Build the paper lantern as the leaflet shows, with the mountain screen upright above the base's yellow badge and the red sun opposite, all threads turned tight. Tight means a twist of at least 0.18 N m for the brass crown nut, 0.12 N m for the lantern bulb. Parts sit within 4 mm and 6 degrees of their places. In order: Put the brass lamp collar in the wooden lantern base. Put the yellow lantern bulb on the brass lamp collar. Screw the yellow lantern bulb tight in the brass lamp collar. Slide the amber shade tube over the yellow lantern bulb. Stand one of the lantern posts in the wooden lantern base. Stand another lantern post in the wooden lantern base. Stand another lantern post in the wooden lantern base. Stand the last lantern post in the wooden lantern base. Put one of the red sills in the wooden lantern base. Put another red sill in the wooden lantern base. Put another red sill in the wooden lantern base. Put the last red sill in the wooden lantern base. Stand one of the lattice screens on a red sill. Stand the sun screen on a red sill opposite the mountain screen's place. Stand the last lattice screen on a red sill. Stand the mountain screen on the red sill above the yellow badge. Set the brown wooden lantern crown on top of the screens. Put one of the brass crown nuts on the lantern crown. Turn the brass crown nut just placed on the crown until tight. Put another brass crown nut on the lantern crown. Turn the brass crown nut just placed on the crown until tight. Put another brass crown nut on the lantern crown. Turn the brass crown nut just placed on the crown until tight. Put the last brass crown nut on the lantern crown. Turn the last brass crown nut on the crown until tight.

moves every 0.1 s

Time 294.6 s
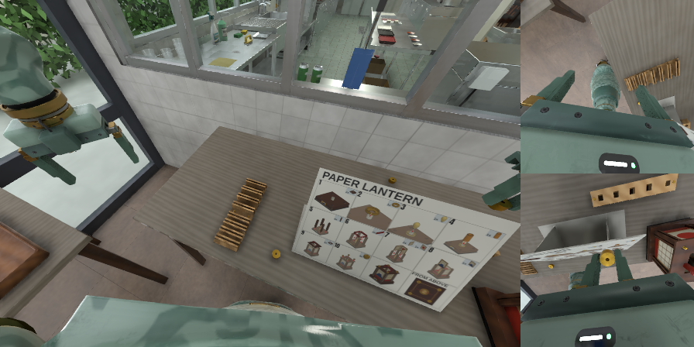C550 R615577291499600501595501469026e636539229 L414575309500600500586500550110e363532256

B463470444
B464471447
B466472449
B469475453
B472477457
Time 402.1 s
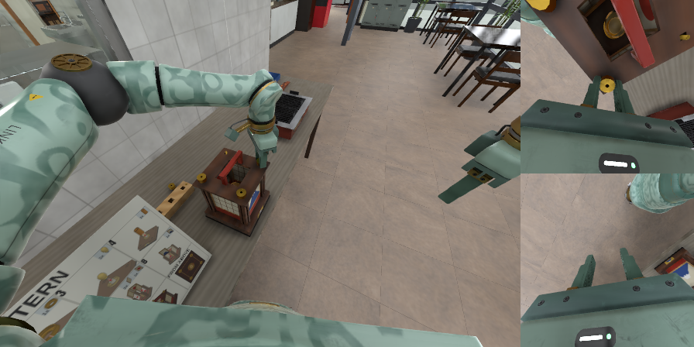C550 R596576296501600500410501456046e636548241 L499603342500600500466500594024e436532310

L499500500500544500500
L499500500500554500500
L499500500500553500500
L499500500500535500500
hold
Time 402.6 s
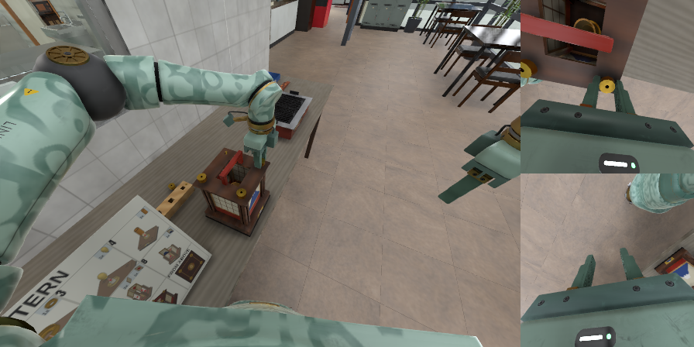C550 R596576296501600500410501456046e636548241 L499603342500600500544500590026e436530310

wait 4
L501500500
hold
hold
hold
L501500500499501500520
hold
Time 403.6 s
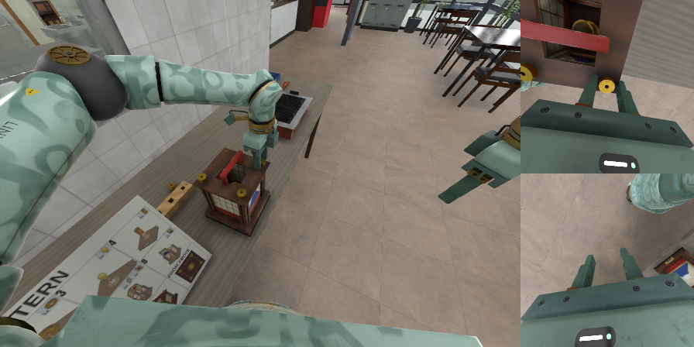C550 R596576296501600500410501456046e636548241 L499603342500600500545500589034e437530310

hold
hold
L499493499
L497482499
L490473501
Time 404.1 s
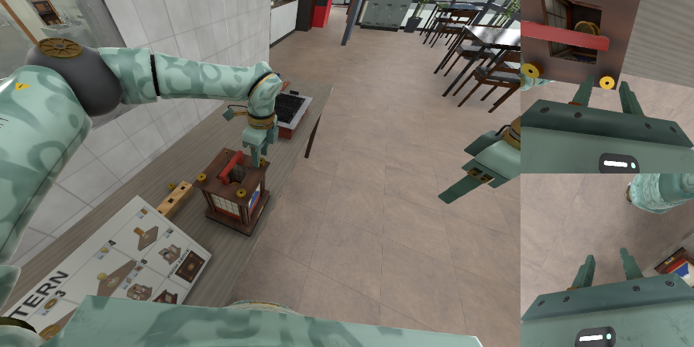C550 R596576296501600500410501456046e636548241 L498598342499600499546501589046e436528310

L479470502
L467473503500499500500
L456481505500498500500
L451494507500498500500
L451508507500498500500
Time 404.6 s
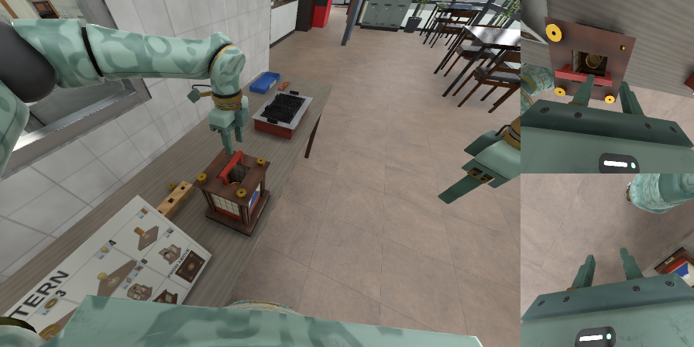C550 R596576296501600500410501456046e636548241 L477589345500600500544500590046e420521306

L451518506500498500500
L452523506500498500500
L454525506500498500500
L455526506500498500500
L456528506500498500500
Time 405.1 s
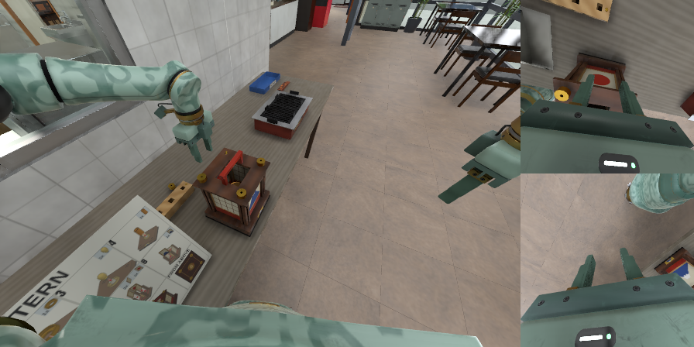C550 R596576296501600500410501456046e636548241 L454601348501600500541500591046e402527300

L457530506500498501500
L457531506500498501500
L457531506500498500500
L457531506500498500500
L457531506501498500500
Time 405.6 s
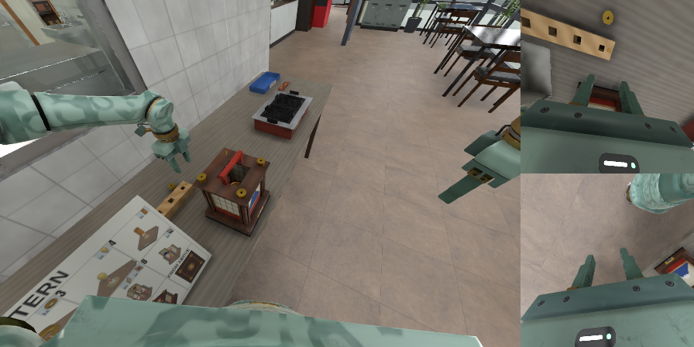C550 R596576296501600500410501456046e636548241 L427620351500600499537500593046e392537295

L458531506501498500500
L458531506
L461531506501499500500
L465533505501498500500
L475531504
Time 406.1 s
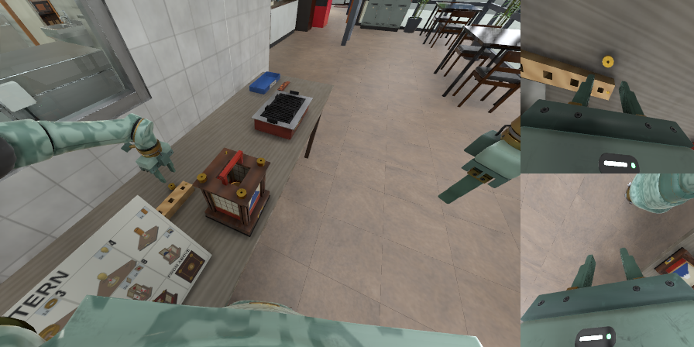C550 R596576296501600500410501456046e636548241 L406638354500600500534500594046e389547292

L488526502
L497519501
L499512500
L500506500
L500503500
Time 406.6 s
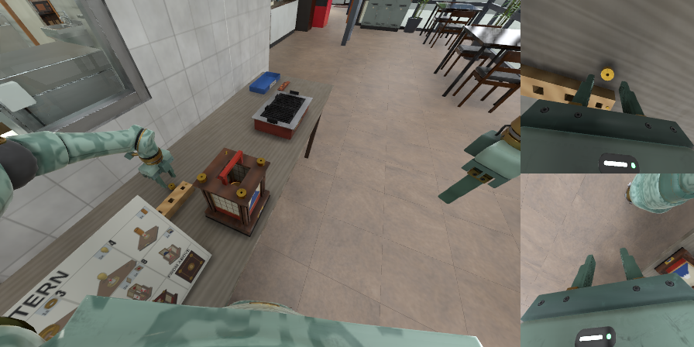C550 R596576296501600500410501456046e636548241 L404646354500600500534500594046e392553293

hold
hold
hold
L499509500500501500500
L498517500500502500500
L499518501500502500500
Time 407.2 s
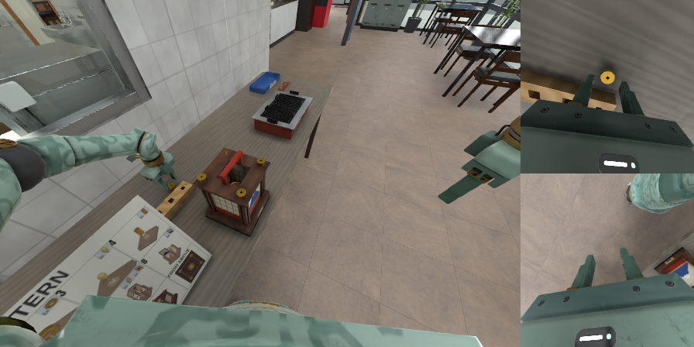C550 R596576296501600500410501456046e636548241 L404650354500600500536500593046e393556294

L500515500
L500510499
L500505500
L500503500
L500502500
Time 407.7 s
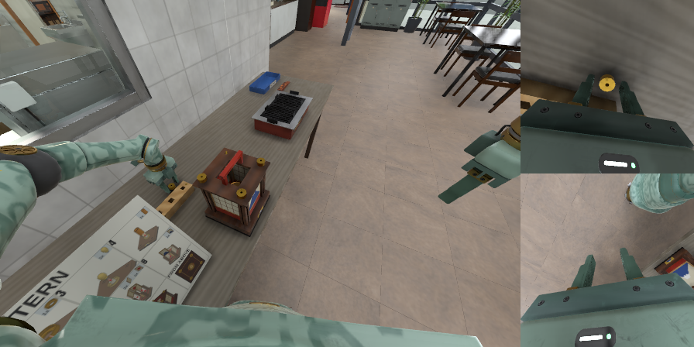C550 R596576296501600500410501456046e636548241 L404655354500600500536500593046e396560295

hold
hold
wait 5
L499499500500500500473
hold
hold
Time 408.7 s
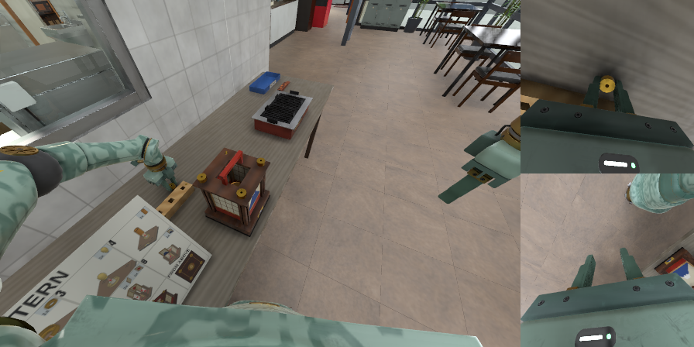C550 R596576296501600500410501456046e636548241 L403655354500600500536500593025e396560295

hold
L501493499
L502482499500500500493
L507471500500498500504
L516464499500496500500
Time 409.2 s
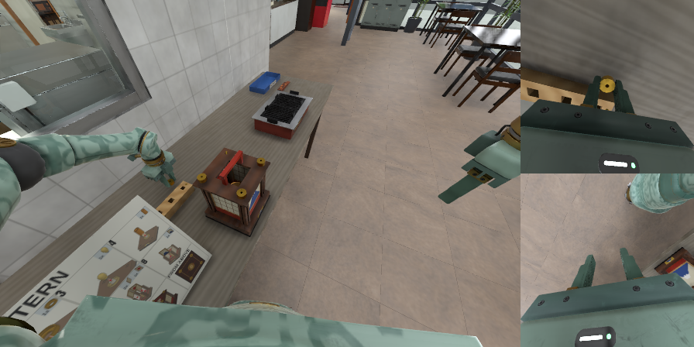C550 R596576296501600500410501456046e636548241 L406646354500600501534499594024e393555294

L526462499500495500500
L534462499499493500500
L539463499499492500500
L540463499500491500500
L540463499500491500500
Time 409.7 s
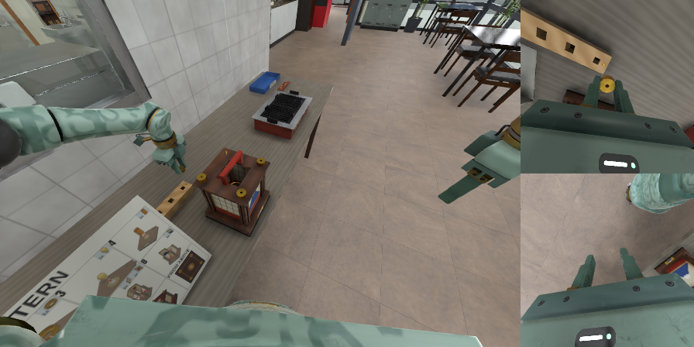C550 R596576296501600500410501456046e636548241 L425626354500600501520499598025e393543296

L540464499499492500500
L540464500499492500500
L540463500500492500500
L540463499500491499500
L540464499500491499500e522480510
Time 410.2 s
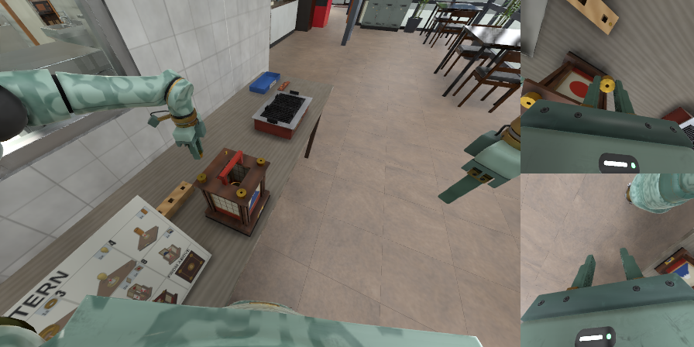C550 R596576296501600500410501456046e636548241 L445608355500600500506500600025e401533301

L540464499500492500500
L540464499500492500500
L537468499500492500500
L531477500500493500500
L522490500500495500500
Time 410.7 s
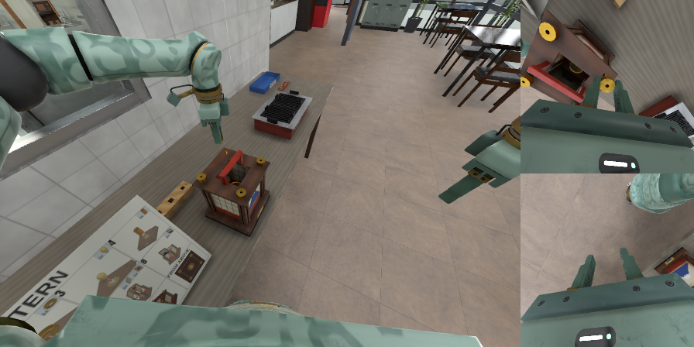C550 R596576296501600500410501456046e636548241 L467590355500600500490500599025e415523305

L512506500
L505514500
L501512499
L500506499
L500503499
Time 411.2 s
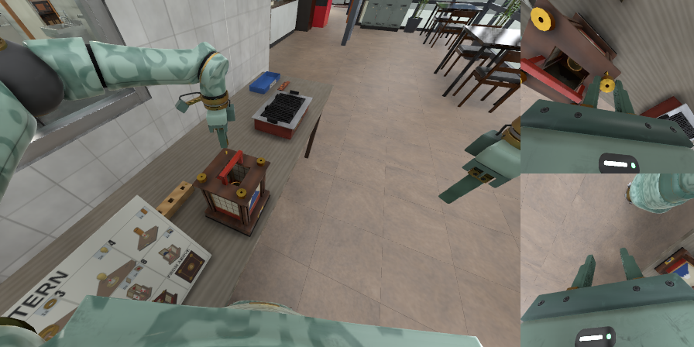C550 R596576296501600500410501456046e636548241 L469595355500600500489500599025e417526306

L499501500
L499500500
hold
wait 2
L500501499
L499503499499499501500
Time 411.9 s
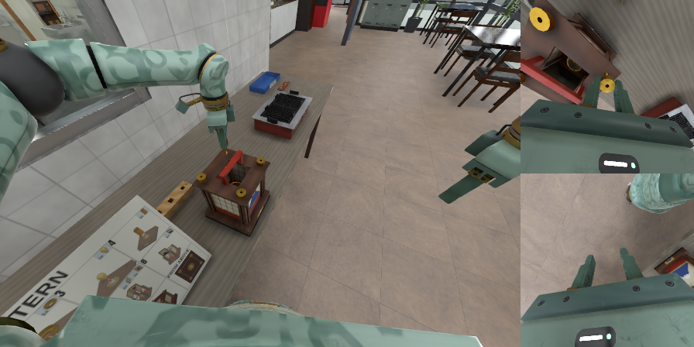C550 R596576296501600500410501456046e636548241 L469596355500600500489500599025e417526306

L499504499
L500504499
L500504500
L500504500
L500504499
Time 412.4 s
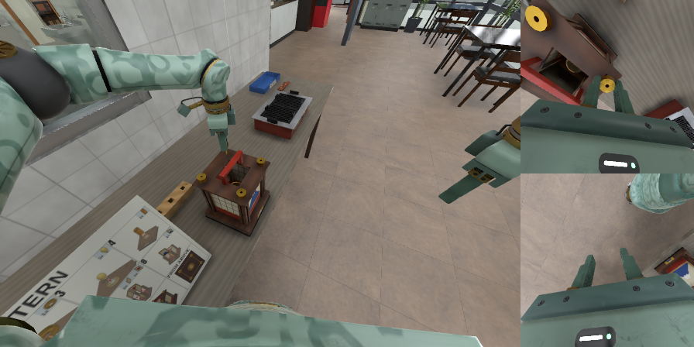C550 R596576296501600500410501456046e636548241 L469598355499600499488501599025e418528307

L500505499
L500505500
L500504500
L500504500
L500504499
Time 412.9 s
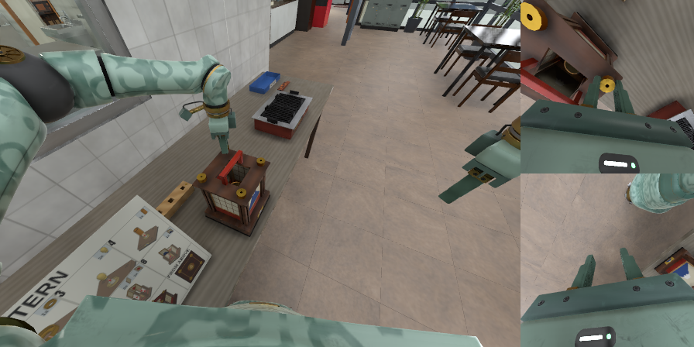C550 R596576296501600500410501456046e636548241 L469601355499600499488500599025e418529307

L500504499
L499504500
L499505500
L500506500
L500500500
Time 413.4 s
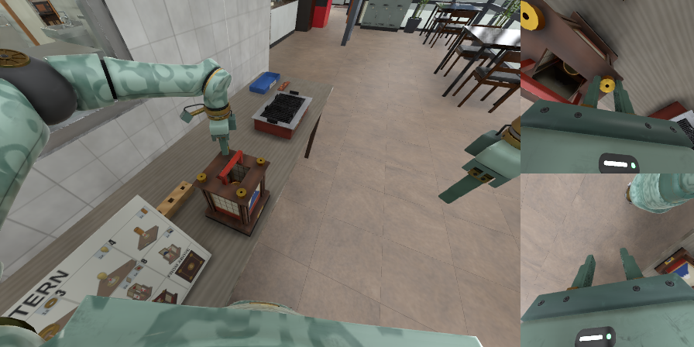C550 R596576296501600501410501456046e636548242 L469602355499600500488500599025e418530308

hold
hold
hold
hold
hold
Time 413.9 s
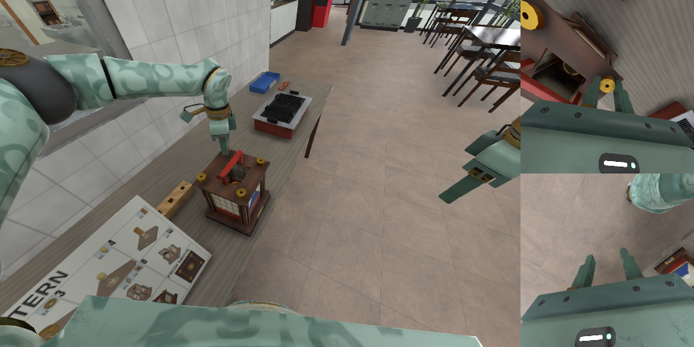C550 R596576296501600500410501456046e636548241 L469602355499600499488500599025e418530307

L499500499500522500500
L499500500500544499500
L499500500499551499500
L500500500499552500500
L500500500499552500500
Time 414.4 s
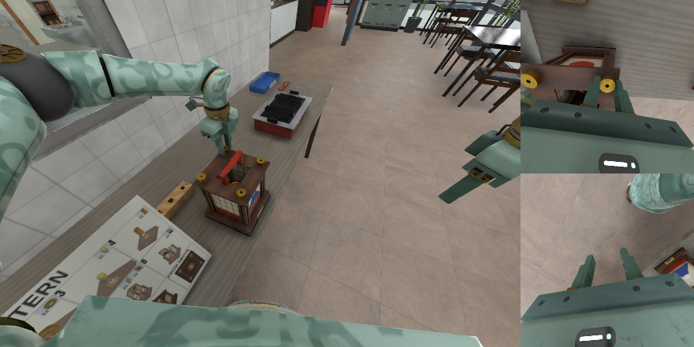C550 R596576296501600500410501456046e636548241 L469602355499600500564501577025e418529307

L500501500499551500500
L500501500499552500500
L500501500499552500500
L500501500499552500500
L499501500500548500500
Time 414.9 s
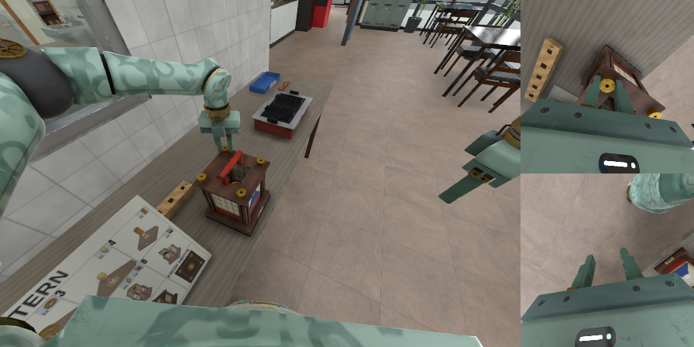C550 R596576296501600500410501456046e636548241 L469602355499600499599501490025e419527307

L499501500500530500500
hold
hold
hold
L500500500500500500500
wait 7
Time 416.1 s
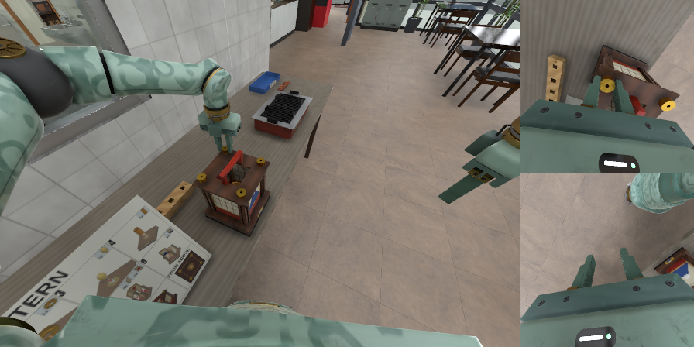C550 R596576296501600500410501456046e636548241 L469602355499600499596500472024e419527307

L500500500500478500510
L500500500500456501500
L500500499500448501500
L500500499501448500500
L499500499501448500500
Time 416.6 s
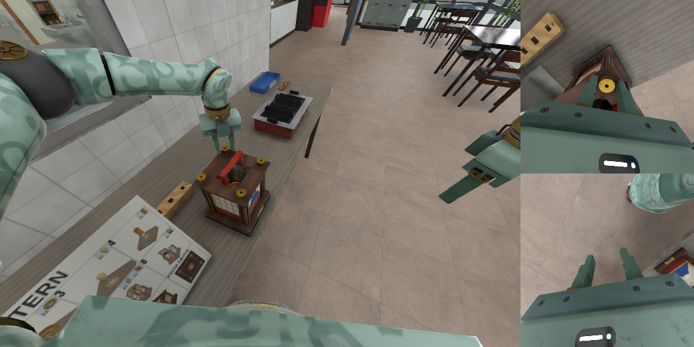C550 R596576296501600500410501456046e636548241 L469602355499600499591501542034e419528307

L499500499500447500500
L500500500500447501500
L500499500500447501500
L500499499501447500500
L500499499501448500500
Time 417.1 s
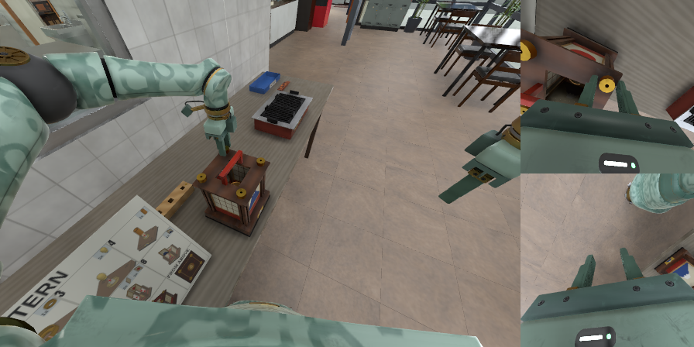C550 R596576296501600500410501456046e636548241 L469602355499600499513501599034e418530307

L500500499501448501500
L500500500500448501500
L500499500500448500500
L500499500501448500500
L500500499501448501500
